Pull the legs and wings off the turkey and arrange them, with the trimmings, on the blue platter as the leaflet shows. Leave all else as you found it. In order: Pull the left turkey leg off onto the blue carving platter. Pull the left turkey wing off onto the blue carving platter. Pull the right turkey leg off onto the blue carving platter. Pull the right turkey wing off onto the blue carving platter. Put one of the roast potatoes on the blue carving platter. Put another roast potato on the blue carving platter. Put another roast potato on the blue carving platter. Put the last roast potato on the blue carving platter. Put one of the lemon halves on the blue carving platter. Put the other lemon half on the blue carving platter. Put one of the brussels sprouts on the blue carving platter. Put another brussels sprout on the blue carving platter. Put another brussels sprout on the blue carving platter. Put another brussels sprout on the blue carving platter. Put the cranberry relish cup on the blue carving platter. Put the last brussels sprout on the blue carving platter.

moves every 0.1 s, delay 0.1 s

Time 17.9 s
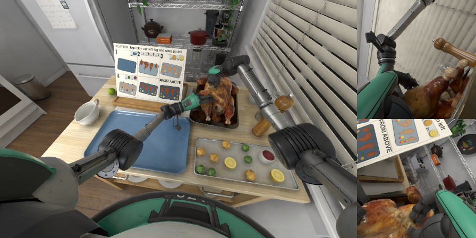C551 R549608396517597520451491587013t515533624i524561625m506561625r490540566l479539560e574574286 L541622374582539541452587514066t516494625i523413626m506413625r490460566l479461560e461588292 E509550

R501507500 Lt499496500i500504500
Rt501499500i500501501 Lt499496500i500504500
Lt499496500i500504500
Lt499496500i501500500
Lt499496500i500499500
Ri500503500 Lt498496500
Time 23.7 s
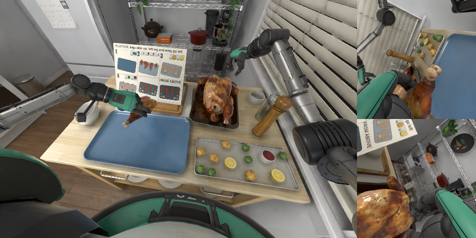C551 R569587392517597519451492587022t515529624i524566625m506565625r490540566l479539559e586568285 L458607343528587540408513536051t514488624i524427625m506417625r489457556l478458551e381557264 E509550

L466539485506504517500
L473541487505504518500
L484535492504503515500
L494524495504502510500
L499511498503501505500
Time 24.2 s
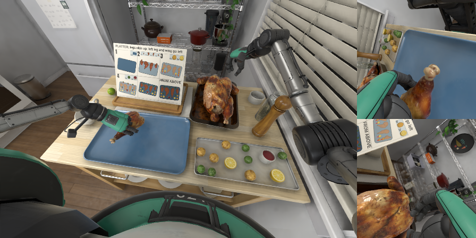C551 R569587392518597519451492587022t515529624i524566625m506565625r490540566l479539559e586568285 L441629336504589546411483541051t514488624i524426625m506417625r489457556l478458551e379552260 E509550

L500502499
hold
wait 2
Lt504454485
R501499499 L501499500
hold
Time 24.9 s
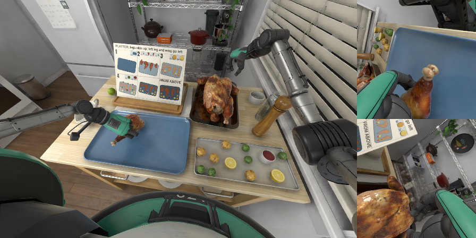C551 R569587392518597519451492587022t515529624i524566625m506565625r490540566l479539559e586568285 L441631336502588547411480542051t514488624i524426625m506417625r489457556l478458551e379552260 E509550

hold
hold
L501497501498499499500
L502498503496499498500
L501502504496499497500
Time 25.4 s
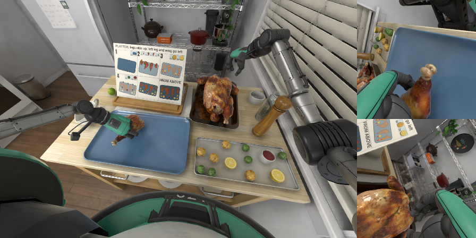C551 R569587392518597519451492587022t515529624i524566625m506565625r490540566l479539559e586568285 L441631336502589546411481541051t515488624i524426625m506417625r489457556l478458551e379554260 E509550

L501506502497499498500
L499509500498499499500
L499510498
L498510497
L499509497
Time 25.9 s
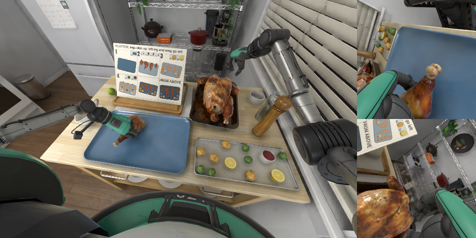C551 R569587392518597519451492587022t515529624i524566625m506565625r490540566l479539559e586568285 L441635337505591541410486541051t515487624i524426625m505417625r489457556l478458551e381559261 E509550

hold
L500502500
hold
hold
L500501500t501476496i499510498m500514497
L500501500498500499500t499500500i500501500m500501500
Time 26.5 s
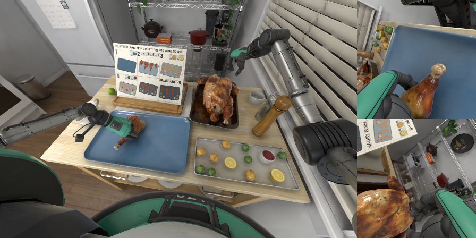C551 R569587392517597519451492587022t515529624i524566625m506565625r490540566l479539559e586568285 L441638337504590542410485541051t515487624i524426625m505417625r489457556l478458551e381560261 E509550

Lt500501500i500499500m500499500
Lt500501500i500498500m500499500
Lt500501500i499498500m500498500
Lt500502500i499498500m500498500
Lt499508500i499491500m500492500r500502503l500501503
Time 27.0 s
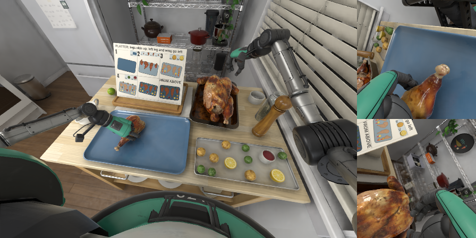C551 R569587392518597519451492587022t515529624i524566625m506565625r490540566l479539559e586568285 L441638336505591541410486541058t515491624i525421625m505414625r489457556l478458551e381560261 E509550

Lt499508500i499488500m501490500r500501503
Lt500506500i499488499m501493500r500502507l501502506
L499500500t500501500i499493499m501500500r500500504l501500503
L499496498t500498500i499500500m500504500r500500504l500500503
R500500500 L499488494t500497500i500503500m500505500r500500502l500500502
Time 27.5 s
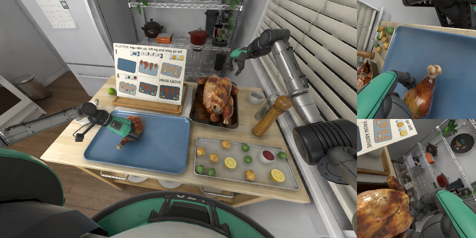C551 R569587392517597519451492587022t515529624i524566625m506565625r490540566l479539559e586568285 L440638336505591541410486541076t515498624i523407625m506406625r490459562l478460556e381560261 E509550

L499481491i500504501m500504500r500500502
L499477490r500500502
L498477489l501500501
L498476489r500501501
L499473490
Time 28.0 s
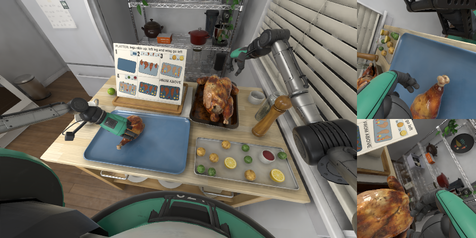C551 R569587392517597519451492587022t515529624i524566625m506565625r490540566l479539559e586568285 L440628332505591541410486541070t515496624i523411626m506411625r490459565l478460558e378549259 E509550

L500466494500500500500r500501501l500501501
L500458497
L500450499
L500453500
L500464500
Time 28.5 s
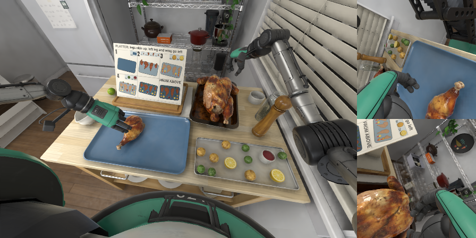C551 R569587392517597519451492587022t515529624i524566625m506565625r490540566l479539559e586568285 L440607329505591541410486541069t515495624i523411626m506411625r490460566l478461560e377527258 E509550

L500479500
L499491500
hold
hold
hold
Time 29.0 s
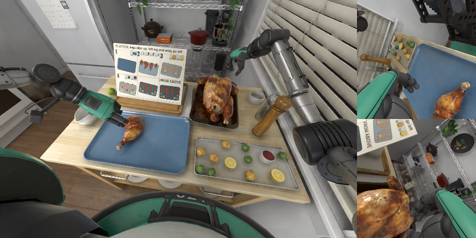C551 R569587392517597519451492587022t515529624i524566625m506565625r490540566l479539559e586568285 L439599329505591541410486541069t515495624i523411626m506411625r490460566l478461560e378520256 E509550

R501494500
R501487500
R500478500
R499473499
R499475499
R500482500
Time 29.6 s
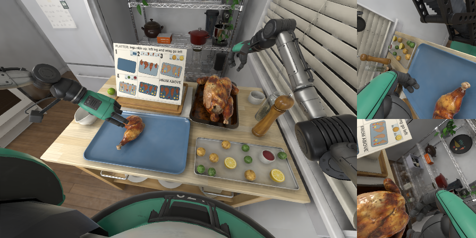C551 R569579392518597519451492587022t515529624i524566625m506565625r490540566l479539559e586564287 L439599329505591541410486541069t515495624i523411626m506411625r490460566l478461560e378520256 E509550

R500491500
hold
hold
hold
B499499496
B497499484
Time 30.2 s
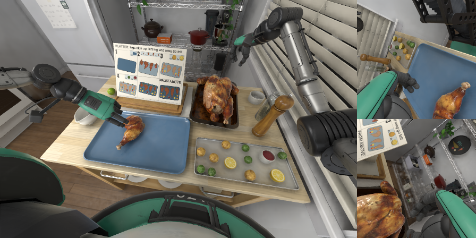C551 R569574392517597519451492587022t515529624i524566625m506565625r490540566l479539559e586562288 L439599329505591541410486541069t515495624i523411626m506411625r490460566l478461560e378520256 E509550

B494499468
B491499452
B489498440
B488498432
L501499499 B487498429
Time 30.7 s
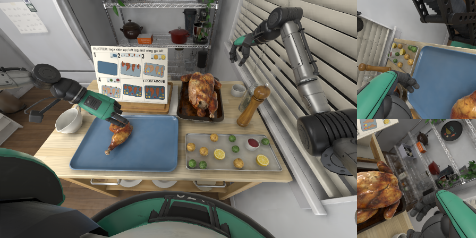C551 R569574392518597519451492587022t515529624i524566625m506565625r490540566l479539559e584562290 L439599329505591541410486541069t515495624i523411626m506411625r490460566l478461560e377520253 E509550

B487499431
B489499439
B491499451
B494499466
B497499483
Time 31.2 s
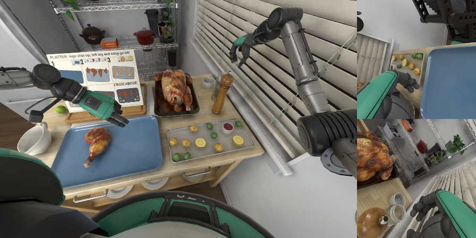C551 R569574392517597519451492587022t515529624i524566625m506565625r490540566l479539559e585562289 L439599329505591541410486541069t515495624i523411626m506411625r490460566l478461560e377520255 E509550

hold
hold
hold
hold
hold
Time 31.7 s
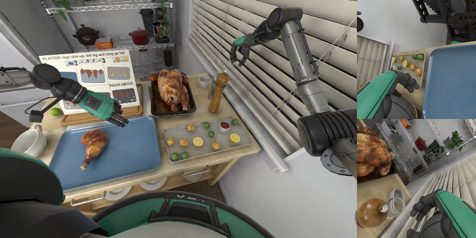C551 R569574392517597519451492587022t515529624i524566625m506565625r490540566l479539559e586562287 L439599329505591541410486541069t515495624i523411626m506411625r490460566l478461560e378520256 E509550

hold
hold
hold
R500491500
R498481497
R490472488
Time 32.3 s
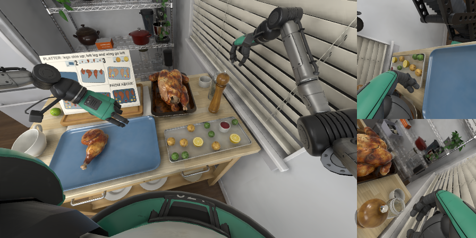C551 R569573392518597519451492587022t515529624i524566625m506565625r490540566l479539559e586562288 L439599329505591541410486541069t515495624i523411626m506411625r490460566l478461560e378520256 E509550

R482471478
R474479468
R468489461
R466494458
R466495459
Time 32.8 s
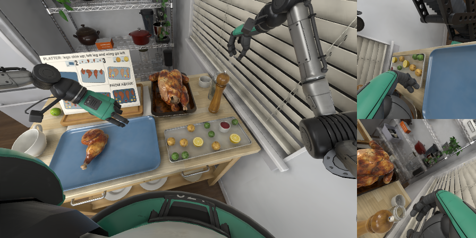C551 R557562378518596520451491587022t515529624i524566625m506565625r490540566l479539559e588566285 L439599329505591541410486541069t515495624i523411626m506411625r490460566l478461560e378520256 E509550

R467495460
R469496462
R476497471
R483498481
R491499490
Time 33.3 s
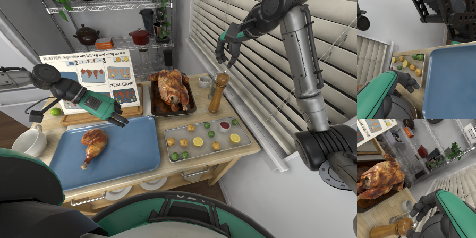C551 R544559361518596520451491587022t515529624i524566625m506565625r490540566l479539559e587571283 L439599329505591541410486541069t515495624i523411626m506411625r490460566l478461560e378520256 E509550

hold
hold
hold
B500499500
B504491500
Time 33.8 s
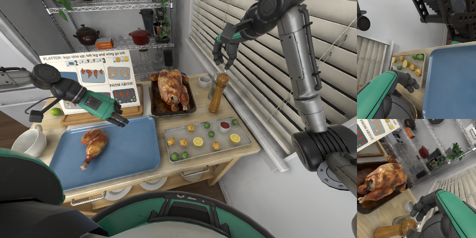C551 R541559358517597519451492587022t515529624i524566625m506565625r490540566l479539559e586571283 L439599329505591541410486541069t515495624i523411626m506411625r490460566l478461560e378520256 E509550

B510478500
B514468500
B514466499
B511474499
hold
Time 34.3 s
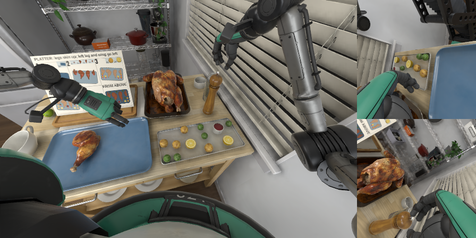C551 R541559358518597519451492587022t515529624i524566625m506565625r490540566l479539559e586571283 L439599329505591541410486541069t515495624i523411626m506411625r490460566l478461560e378520256 E509550

hold
hold
hold
hold
hold
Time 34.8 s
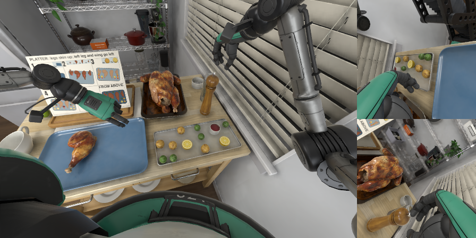C551 R541559358518596519451492587022t515529624i524566625m506565625r490540566l479539559e589571284 L440600329505591541410487541069t515495624i523411626m506411625r490460566l478461560e381520257 E509550

hold
hold
hold
hold
Rt500502500i500499500m500499500 L500496500498497498500t500499500i500499500m500501500
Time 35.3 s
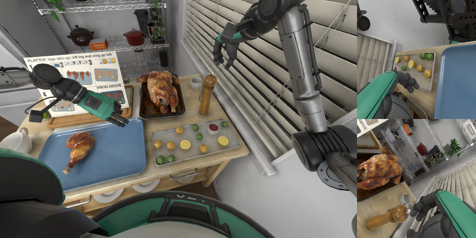C551 R541559358517597519451492587022t515529624i524566625m506565625r490540566l479539559e586571283 L439599329505591541410486541069t515495624i523411626m506411625r490460566l478461560e377520256 E509550

Rt500504499i499498499m500498499 L504492502496494497500i500501500
Rt501515496i499493498m500493497r500500498l500500499 L508487506494491495500
Rt500501500i500498500m500499500r500500501l500500501 L511485509493488493500
R498496501499502503500t501510497i499495499m500495498r500500499l500500499 L514484512492486491500
R493493503498504507500t500494502i500502501m500501502r500500501l500500501 L517485515492485490500
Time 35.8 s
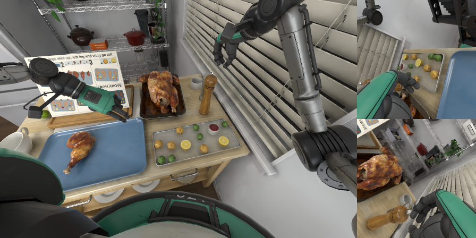C551 R541559358517597519451492587008t515538622i523561624m506560624r490540565l478539559e586571283 L442595331507594535405496531068t515495624i523412626m506412625r490460566l478461560e377521256 E509550

R483495510497507512500t500502500i500499500m500499500 L522487518493486489500
R473502517496508515500t501511496i500495498m500495498r500501498l501501498 L526488521493485489500e501568510
R463512523497509515500t500499500i500501500m500499500r500500501l501500500e482498508 L528489523494485489500e508573513
R457519525498508514500t500494502i500501501m500502501r500500501e488496507 L530490525495485489500e513557517
R455524525499507513500e493494506 L531492524495485489500
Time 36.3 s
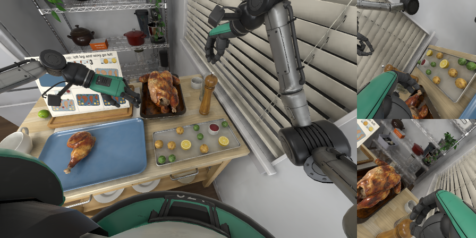C551 R530560364499599512464488592000t516543621i523558623m506557623r490541565l479539558e579570287 L454588340517595525401517504068t515495624i523412626m506412625r490460566l478461560e378547261 E509550

R456527524499507513500e494492506 L530493522496485488500
R457529524500507513500e490495505 L527494520497485488500
R458531524500507512500e479502504 L524496518497485488500
R458533523500506512500 L520497517498485487500
R458534522500506512500 L516498515499485487500
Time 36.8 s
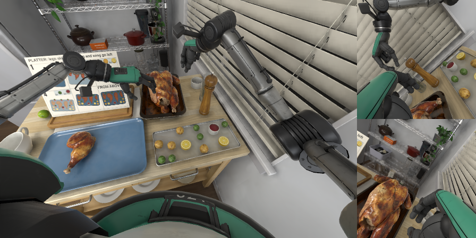C551 R505575378477597511480485597013t515533624i523561625m506561625r490540566l479539559e569568290 L470584352532592523411538474068t515495624i523412626m506412625r490460566l478461560e385563269 E509550

R459536522501507512500 L512500514499485487500
R460538521502507513500e475503501 L510501513500485488500
R465539518502508514500e485498502 L507502513501484488500
R472538516502509515500e489498501 L504502514501484490500
R483530510502508513500e493503499 L500503516500483492500
